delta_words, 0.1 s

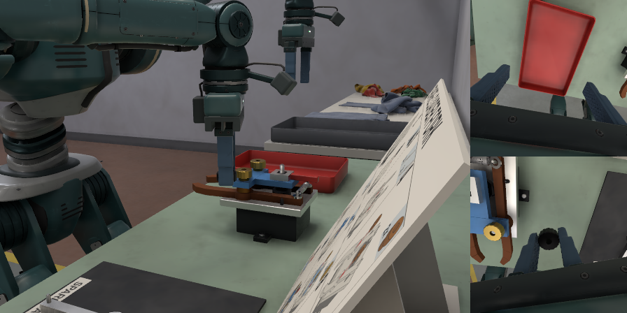R -14 172 600, 0 100 1, -7 1 -100, 29. L 145 62 997, 0 100 0, -40 0 -92, 110. Base. Camera 294, 0 24 97, 100 2 0

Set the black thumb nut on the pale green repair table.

R left 13 down 52 near 10 cw 7 close 10 L right 0 B500500500
